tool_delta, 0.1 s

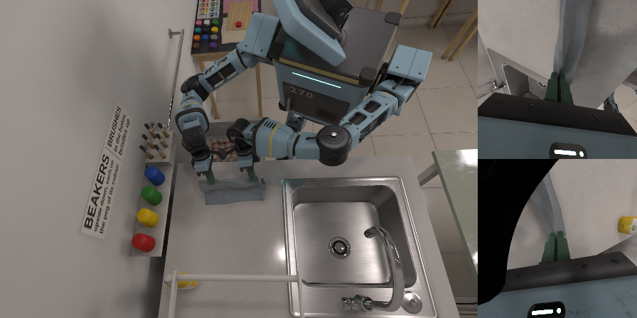R -214 962 395, 14 89 -43, 0 -44 -90, 3. L -53 960 401, 15 87 -46, 6 46 89, 3. Base. Camera 1975, -10 89 45, 99 11 0

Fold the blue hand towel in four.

R500499500500500500501 L500502500500500500501 B500500500
